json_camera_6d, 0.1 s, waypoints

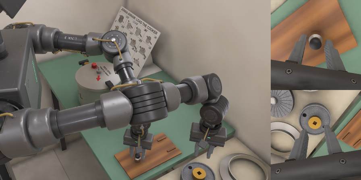R 234 221 1006, -3 78 62, -98 -16 15, 32. L 9 267 1182, -3 78 62, -97 -18 17, 36. Base. Camera 988, 3 -78 -62
{"right": {"position": [0.234, 0.221, 1.006], "rotation": [-0.219, 0.600, -0.769, -0.975, -0.161, 0.152], "gripper": 0.032}, "left": {"position": [0.009, 0.267, 1.182], "rotation": [-0.245, 0.598, -0.763, -0.969, -0.179, 0.171], "gripper": 0.036}, "base": [0.000, 0.000, 0.000]}

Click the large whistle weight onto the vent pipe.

{"right": {"position": [0.235, 0.221, 1.006], "rotation": [-0.211, 0.602, -0.770, -0.977, -0.157, 0.145], "gripper": 0.032}, "left": {"position": [0.009, 0.267, 1.182], "rotation": [-0.245, 0.597, -0.764, -0.969, -0.178, 0.171], "gripper": 0.000}, "base": [0.000, 0.000, 0.000]}
